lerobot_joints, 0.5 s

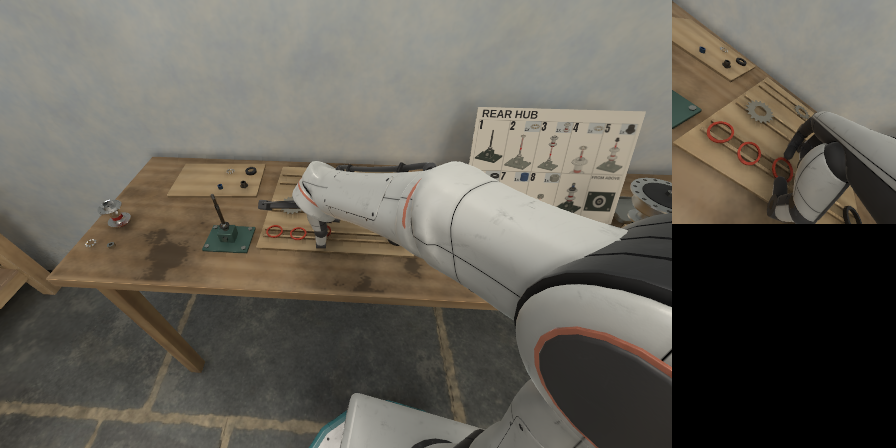R joints -43 3 119 -49 35 53, 508 339 34, 2 1 -100, 98 18 2, 20, tips 24 36 155, 24 94 157, 9 62 91, -14 59 81, -30 58 74. Torso joints 357. Base. Camera 18 178 604, 67 17 -73, 25 -97 0
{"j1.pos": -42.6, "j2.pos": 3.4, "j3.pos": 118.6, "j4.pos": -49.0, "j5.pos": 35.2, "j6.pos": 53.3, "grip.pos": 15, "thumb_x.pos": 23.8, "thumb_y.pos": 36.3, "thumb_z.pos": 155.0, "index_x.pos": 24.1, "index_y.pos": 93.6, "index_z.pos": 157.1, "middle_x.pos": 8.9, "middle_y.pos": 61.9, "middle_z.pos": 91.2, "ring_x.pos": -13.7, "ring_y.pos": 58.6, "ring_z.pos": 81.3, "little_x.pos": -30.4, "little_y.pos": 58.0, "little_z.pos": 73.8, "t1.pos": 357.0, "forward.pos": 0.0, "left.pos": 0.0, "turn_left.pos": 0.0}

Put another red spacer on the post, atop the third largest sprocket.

{"j1.pos": -31.7, "j2.pos": -6.7, "j3.pos": 122.7, "j4.pos": -34.8, "j5.pos": 35.0, "j6.pos": 30.8, "grip.pos": 4, "thumb_x.pos": 24.5, "thumb_y.pos": 43.8, "thumb_z.pos": 152.7, "index_x.pos": 25.2, "index_y.pos": 86.5, "index_z.pos": 154.5, "middle_x.pos": 8.9, "middle_y.pos": 62.9, "middle_z.pos": 90.2, "ring_x.pos": -14.2, "ring_y.pos": 59.8, "ring_z.pos": 80.1, "little_x.pos": -30.3, "little_y.pos": 58.8, "little_z.pos": 72.2, "t1.pos": 357.0, "forward.pos": 0.0, "left.pos": -0.1, "turn_left.pos": 0.0}
